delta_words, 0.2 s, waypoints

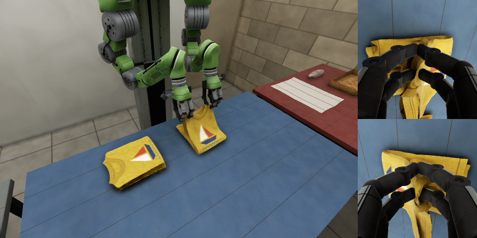R 37 483 549, 18 95 -27, -53 32 79, 0, tips 18 -4 147, 18 5 148, -18 8 145, -18 -8 145. L 181 483 645, 18 95 -27, 52 -32 -79, 0, tips 18 4 146, 18 -5 147, -18 -8 145, -18 8 145. Base. Camera 612, 2 67 74, 100 -2 0

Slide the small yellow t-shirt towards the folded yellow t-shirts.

R left 16 down 33 away 24 tipaway 0t500529479i500456465m500462474r500537475 L left 16 down 33 away 24 tipnear 1 tipright 1t500470480i500541468m500537474r500463474 B500500500
